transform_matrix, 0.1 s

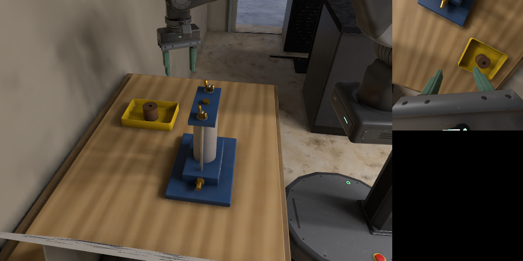R 701 77 989, 0 0 -100, 91 42 0, 64. Base. Camera 592 883 1408, 6 -78 -62, -100 -8 0
matrix: -0.421 0.907 -0.002 0.701 0.907 0.421 -0.002 0.077 -0.001 -0.003 -1.000 0.989; gripper: 0.064
base: 0.000 0.000 0.000

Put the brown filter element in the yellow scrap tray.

done
